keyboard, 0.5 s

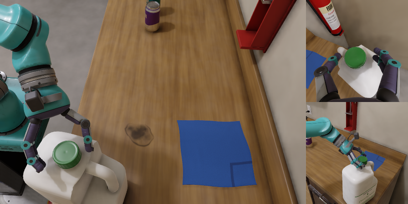R -143 405 163, 32 60 -73, -92 0 -40, 73, tips 0 -44 122, 10 43 123, -10 43 123. Camera 1596, 4 82 57, 100 -4 0

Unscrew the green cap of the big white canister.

> d1 r2 w4 i7 j3 x18 thumb 0 5 1 index 0 -6 0 middle 0 -6 0
